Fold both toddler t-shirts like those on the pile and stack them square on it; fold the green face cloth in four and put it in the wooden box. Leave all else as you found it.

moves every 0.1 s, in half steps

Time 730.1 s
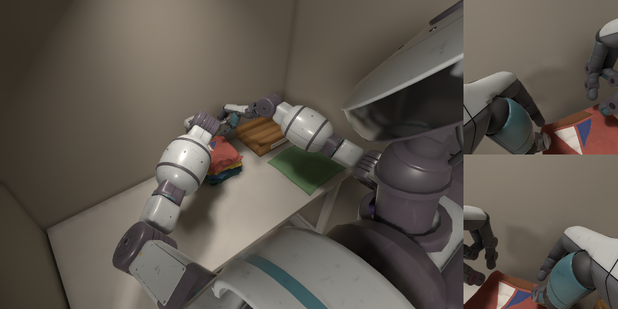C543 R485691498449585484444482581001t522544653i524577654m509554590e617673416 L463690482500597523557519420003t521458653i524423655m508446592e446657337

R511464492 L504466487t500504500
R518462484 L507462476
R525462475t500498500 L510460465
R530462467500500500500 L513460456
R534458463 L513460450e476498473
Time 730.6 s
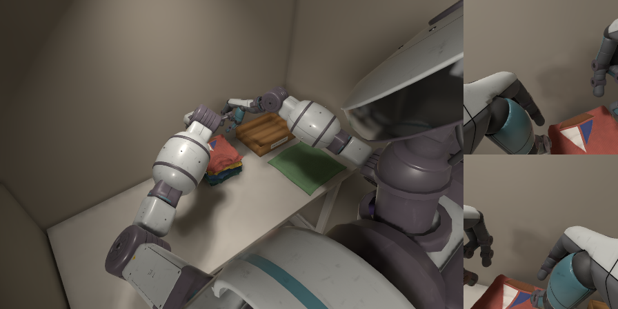C543 R490682493449585484444482581008t521538653i523579655m509554593e623671416 L465681475500597523557519420008t521462653i524421655m508446593e442657333

R537458460 L514458446e475498472
R530466467 L511468455e480498477
R516484482 L507484476
hold
hold
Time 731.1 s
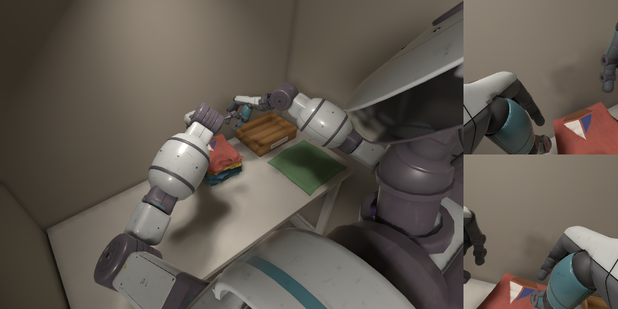C543 R495675486449585484444481581008t521538653i523579655m509554593e630670415 L467675466500597523557519420008t521462653i524421655m508446593e438657329

hold
hold
hold
R501498499 L500498497
R501498499 L501498499
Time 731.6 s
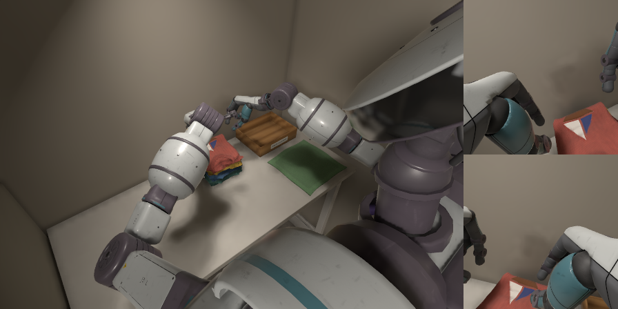C543 R495675487449585484444482581008t521538653i523579655m509554593e630670415 L467675466500597523557519420008t521462653i524421655m508446593e438657329

hold
hold
hold
R492502494510492493500t501497500i500502500 L496504482501490499500t500502500i499498500
R483504489518486487500t500495500i499505500 L493506462504482496500t500505500i499495500
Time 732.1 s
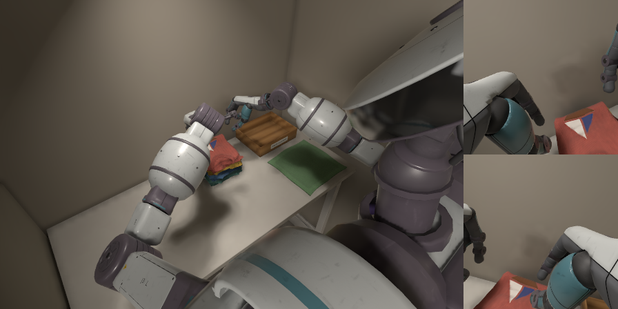C543 R495676486452587486441480578010t521536653i523580654m509554593e630670415 L467675464500597523561519423009t521463653i523421655m508446593e438657328

R477504486523482483500 L490508451506478494500
R477504486523482483500t500497500 L489506452504478496500
R479504484524482482500 L489508452504478496500
R480506486523482483500 L490510453504478496500e500522469
R480506486523482483500 L491510455503478497500e500520472
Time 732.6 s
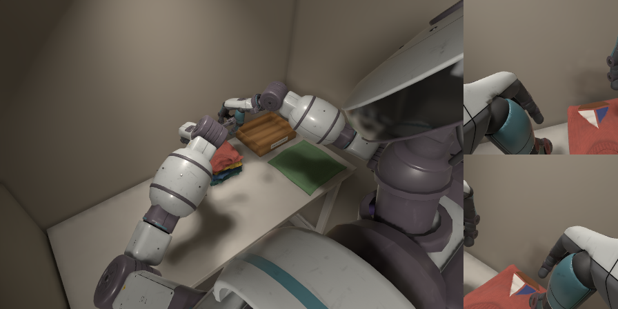C543 R490677483467594498427476563015t521533653i523584655m509554593e627666420 L464677452499596528575519437015t521467653i523417655m508446593e439665319

R479504487523482483500 L491508455503478497500e503520475
R479506484521482482500 L490508453503476497500e506522472
R479504484521482482500 L491508452504476496500e506522472
R480504486523482483500 L493506453504478496500
R480506486523484483500 L491508455504478496500
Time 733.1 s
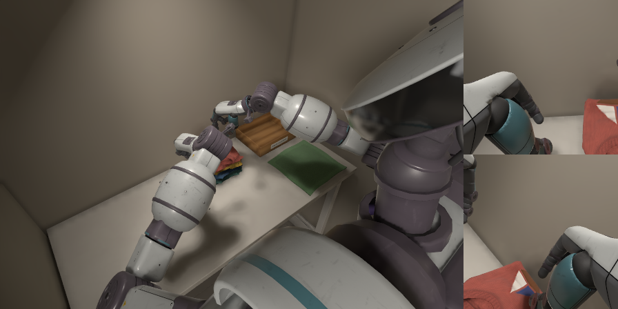C543 R486679480481597513414477546016t521533653i523584655m509554593e623663424 L462679440497595531587518453015t521467653i523417655m508446593e440670312

R480508486523484483500 L490508453503478497500
R479506484523482483500 L490508453503478497500
R480508483523482483500 L490508453503478497500
R482506484520482483500 L491508458504478496500
R489504489514488489500 L494506472
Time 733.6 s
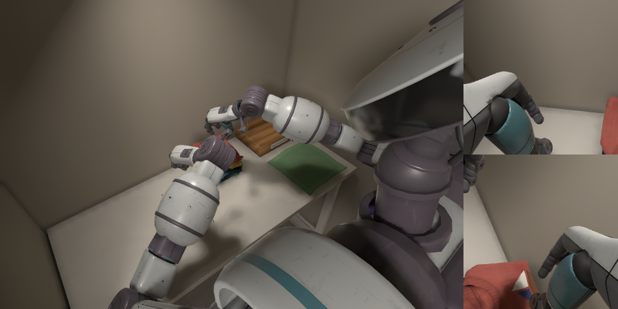C543 R481680477492595530406483528016t521533653i523584655m509554593e619660427 L459680429494594535595516472015t521467653i523417655m508446593e442676305

L499502490500494500500
R500502500 L500500500
hold
hold
hold
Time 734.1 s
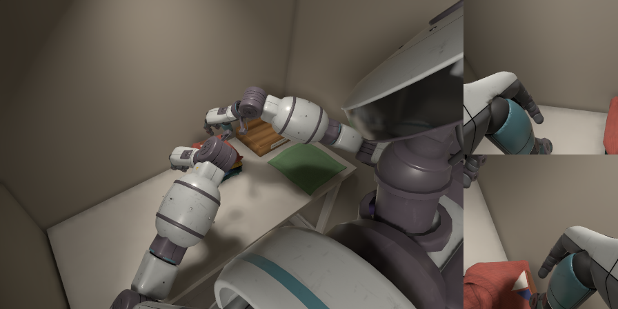C543 R481681477493595531405484528016t521533653i523584655m509554593e618660428 L459681429494594534595516472015t521467653i523417655m508446593e443676304

hold
hold
R500502500
hold
hold
L499500501
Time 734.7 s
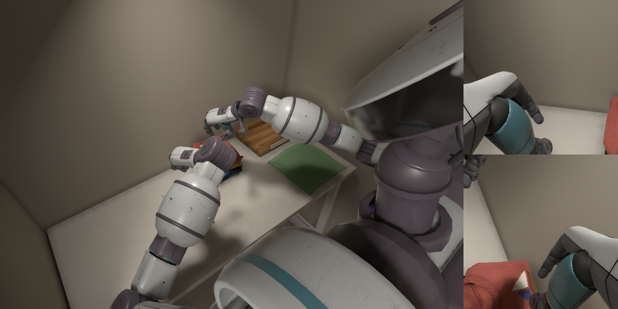C543 R481681477493595531405484528016t521533653i523584655m509554593e618660428 L459681429494594534595516472015t521467653i523417655m508446593e443676304

hold
Re493510493
R499500501e482530479
Re470548465
Re465554459
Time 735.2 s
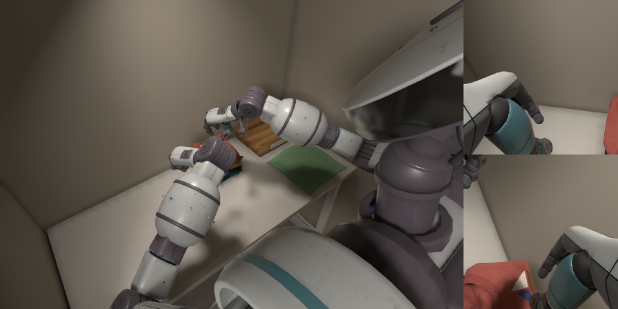C543 R481681477492595531405483527016t521533653i523584655m509554593e615665424 L459681429494594534595516472015t521467653i523417655m508446593e443676304

Re462554456
Re459552453
Re459546456
hold
R501502499
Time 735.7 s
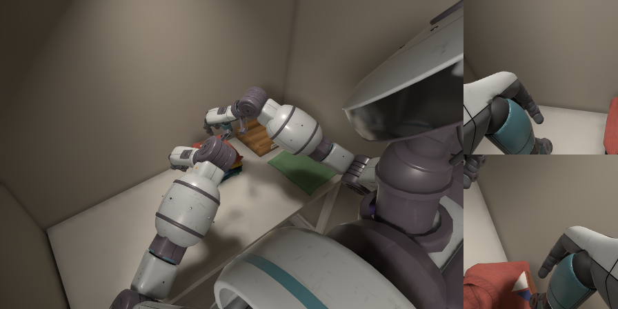C543 R481681477492595530405483527016t521533653i523584655m509554593e606677414 L459681429494594534595516472015t521467653i523417655m508446593e443676304

hold
hold
hold
hold
B500500498
B500500490
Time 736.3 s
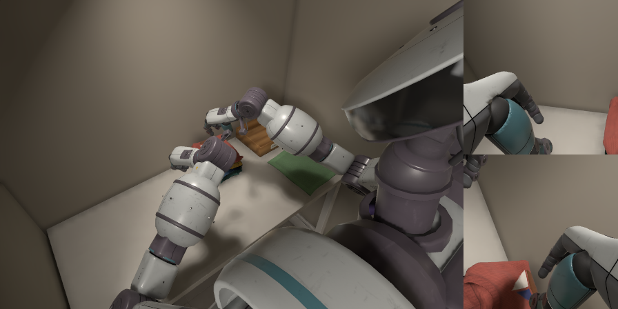C543 R482681477493595531405483528016t521533653i523584655m509554593e607677414 L459681429494594534595516472015t521467653i523417655m508446593e443676305

B500500477
B500500462
R501500501 B500500448
B500500437
B500500428
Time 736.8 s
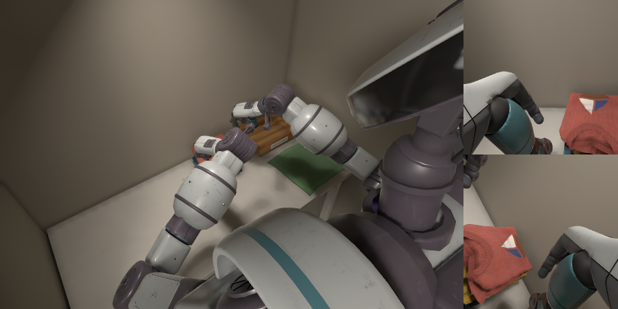C543 R507681486497595532410484541016t521533653i523584655m509554593e623677406 L478681442499594534590516459015t521467653i523417655m508446593e445676321

B500500423
L501500498 B500500420
B500500419
B500500422
B500500427
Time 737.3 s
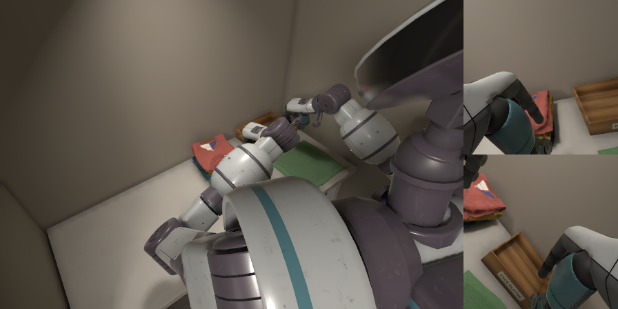C543 R566681494506595531426483565016t521533653i523584655m509554593e651677385 L526681460509594533574516434015t521467653i523417655m508446593e457676351

B500500436
B500500446
B500500459
B500500473
B500500487
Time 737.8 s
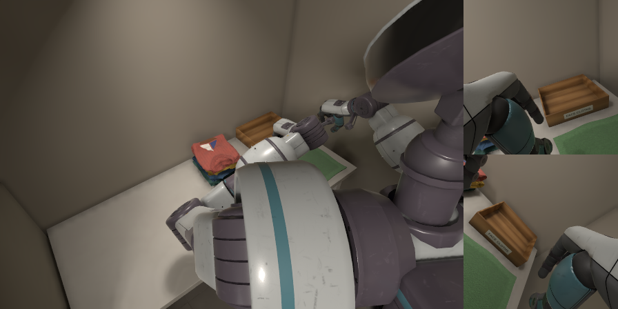C543 R597681490511595530437483576016t521533653i523584655m509554593e665677368 L551681463513594532563517424015t521467653i523417655m508446593e468676369

hold
hold
R490526521498500498500 L493526515498500498500 B500500500
R482550539496500497500 L488550530496500497500
R477566549494500497500 L482568539494500497500
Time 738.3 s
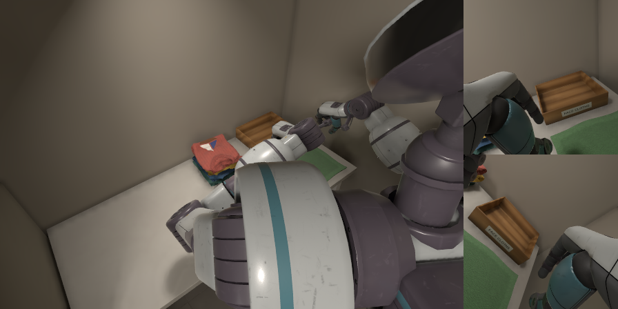C543 R595687495512595528437486576016t521533653i523584655m509554593e662677369 L550687467515594530563514424015t521467653i523417655m508446593e468677368

R477562549495500495500 L482562539495500495500e493504493
R477558545495500495500 L484558534495500495500e493502493
R479558539495500495500 L487556528495500495500e496504491
R483554536497502495500 L489554524497500495500e498506489
R484556532497500495500 L490554522497500495500e498506489
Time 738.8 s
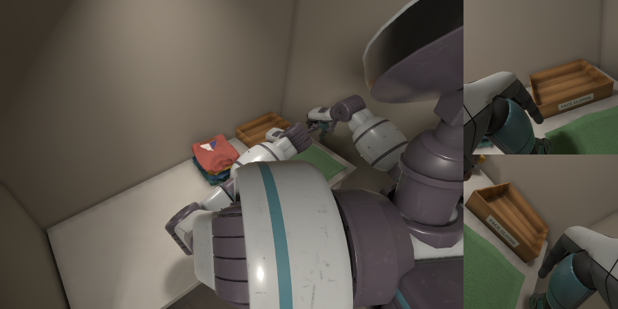C543 R590702505516596523437492577016t521533653i523584655m509554593e653676376 L547702475518595525563508423015t521467653i523417655m508446593e468678366

R484554530496500497500 L490552521497500495500e499506492
R484548530496500497500 L490548521497500495500
R485548526496500497500 L491548517
R487548524496500497500 L491548515496500497500
R488544522498500498500 L494546511496500497500
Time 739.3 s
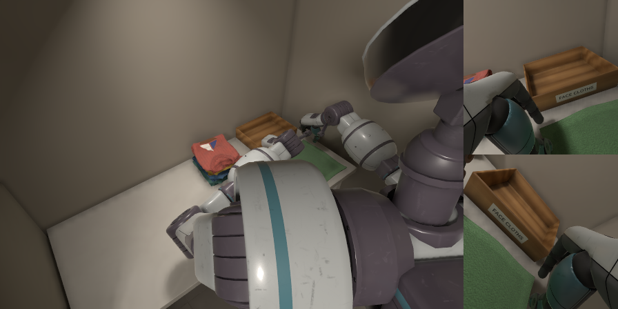C543 R586714512519596520437496577016t521533653i523584655m509554593e645676381 L545714479521595522563504423015t521467653i523417655m508446593e468680365

R488540518498500498500 L494538511497500495500
R492528509498500498500 L495526505
hold
hold
hold
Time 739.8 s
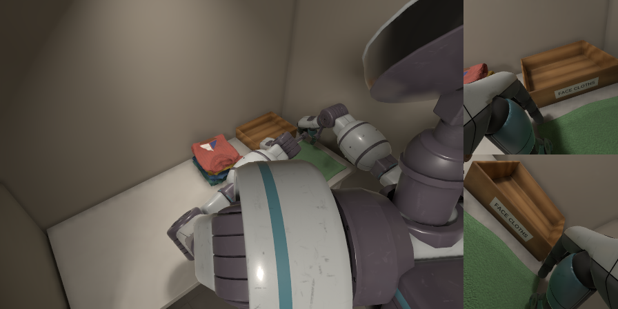C543 R585718514520596519437498577016t521533653i523584655m509554593e642675383 L544718480523595521563502423015t521467653i523417655m508446593e469681364

hold
hold
L500500500
R502500502
hold
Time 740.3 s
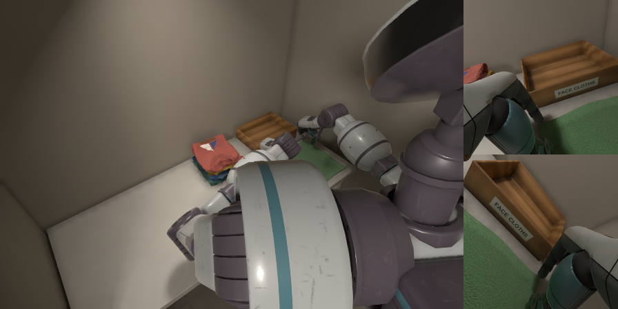C543 R585718514520596519437498577016t521533653i523584655m509554593e642675383 L544718480523595521563502423015t521467653i523417655m508446593e469681364

hold
hold
R500508500 L502508500e497498504
R500516500 L502516500
R500522500 L502522500
R500520502 L504522501
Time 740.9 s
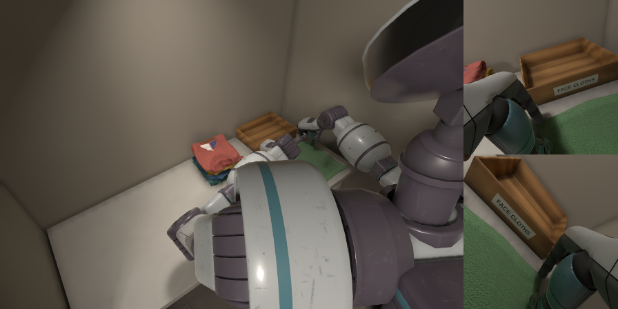C543 R585721514520596519437498577016t521533653i523584655m509554593e641676383 L545721480523595521563502423015t521467653i523417655m508446593e469681364

R502520500 L504520501
R502522498 L502520498
L500512500
R500506500 L500508500
hold
